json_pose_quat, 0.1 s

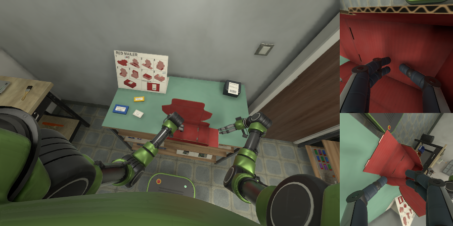R 492 -267 106, -15 74 -66, -61 45 65, 39, tips 0 -29 146, 12 27 147, -12 28 146. L 484 15 22, 19 -39 -90, 6 92 -39, 17, tips 0 14 142, 12 -20 147, -12 -20 147. Base. Camera 95 12 935, 49 8 -87, 17 -99 0
{"right": {"position": [0.492, -0.267, 0.106], "rotation": [0.067, -0.329, 0.849, 0.409], "gripper": 0.039, "thumb": [0.000, -0.029, 0.146], "index": [0.012, 0.027, 0.147], "middle": [-0.012, 0.028, 0.146]}, "left": {"position": [0.484, 0.015, 0.022], "rotation": [0.098, 0.009, 0.975, -0.200], "gripper": 0.017, "thumb": [0.000, 0.014, 0.142], "index": [0.012, -0.020, 0.147], "middle": [-0.012, -0.020, 0.147]}, "base": [0.000, 0.000, 0.000]}

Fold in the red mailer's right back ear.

{"right": {"position": [0.493, -0.268, 0.105], "rotation": [0.067, -0.328, 0.849, 0.410], "index": [0.012, 0.028, 0.147], "middle": [-0.012, 0.027, 0.146]}, "left": {"position": [0.482, 0.013, 0.014], "rotation": [0.094, 0.009, 0.975, -0.201], "gripper": 0.026, "thumb": [0.000, 0.024, 0.147]}, "base": [0.000, 0.000, -0.001]}
